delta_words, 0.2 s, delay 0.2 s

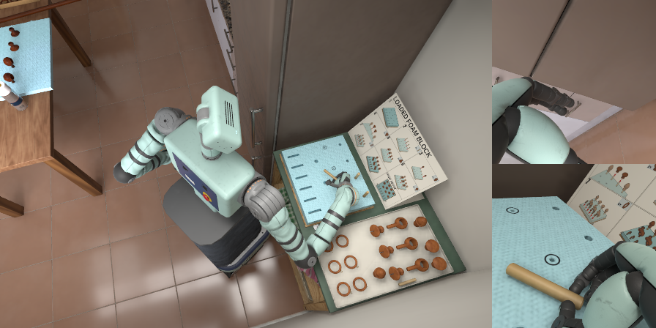R 361 1336 536, -33 88 33, 70 0 71, 3, tips 15 27 90, 15 48 91, 5 37 61. L -376 1524 795, -8 94 33, -74 16 -65, 81, tips 13 10 103, 18 -89 104, 3 -90 105. Base. Camera 2216, -3 91 42, 100 3 0

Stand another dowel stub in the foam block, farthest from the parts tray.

R up 11 close 3t500502500i500498500m500500496 L right 0 B500500500
